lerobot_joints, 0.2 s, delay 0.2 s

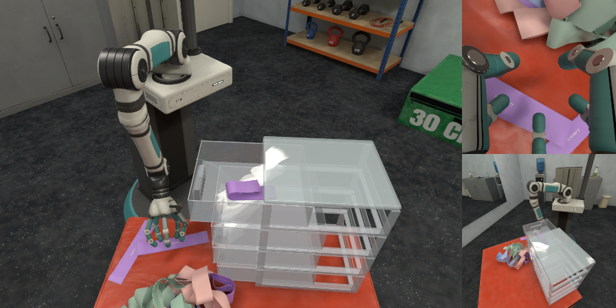R joints 51 70 125 -17 -55 101, 372 -297 522, 55 -32 -77, -68 -70 -20, 78, tips 0 -47 146, 45 -14 147, 28 38 146, -27 38 146, -45 -15 146. Torso joints 567. Camera 989 -579 1464, -55 52 -65, 69 73 0
{"j1.pos": 51.4, "j2.pos": 70.3, "j3.pos": 125.0, "j4.pos": -16.5, "j5.pos": -54.5, "j6.pos": 101.2, "grip.pos": 49, "thumb_x.pos": 0.0, "thumb_y.pos": -47.3, "thumb_z.pos": 146.4, "index_x.pos": 44.9, "index_y.pos": -14.3, "index_z.pos": 146.8, "middle_x.pos": 27.9, "middle_y.pos": 38.0, "middle_z.pos": 146.3, "ring_x.pos": -27.4, "ring_y.pos": 37.6, "ring_z.pos": 146.2, "little_x.pos": -44.8, "little_y.pos": -14.6, "little_z.pos": 146.3, "t1.pos": 566.6}

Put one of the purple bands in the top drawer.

{"j1.pos": 50.5, "j2.pos": 72.0, "j3.pos": 124.0, "j4.pos": -15.5, "j5.pos": -55.3, "j6.pos": 101.3, "grip.pos": 49, "thumb_x.pos": 0.0, "thumb_y.pos": -47.2, "thumb_z.pos": 146.4, "index_x.pos": 44.5, "index_y.pos": -14.8, "index_z.pos": 146.9, "middle_x.pos": 27.9, "middle_y.pos": 37.6, "middle_z.pos": 146.9, "ring_x.pos": -27.9, "ring_y.pos": 38.6, "ring_z.pos": 145.9, "little_x.pos": -44.8, "little_y.pos": -15.0, "little_z.pos": 146.2, "t1.pos": 566.6}
